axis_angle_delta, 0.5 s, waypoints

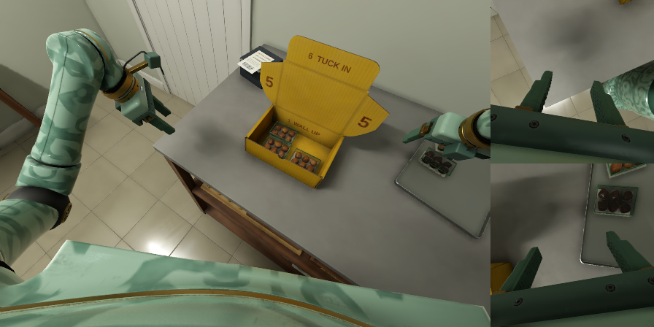R 491 -395 127, 38 -12 -92, -33 -95 -1, 92. L 480 262 126, 18 -33 -93, -88 -47 -1, 55. Base. Head 8 61. Camera 156 9 535, 48 7 -87, 14 -99 0

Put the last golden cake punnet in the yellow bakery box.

right position: 7.9 -14.8 -1.3; rotation: -0.31 -0.80 0.50 6.6
left position: 0.0 0.0 0.0
base: 0.0 0.0 0.0
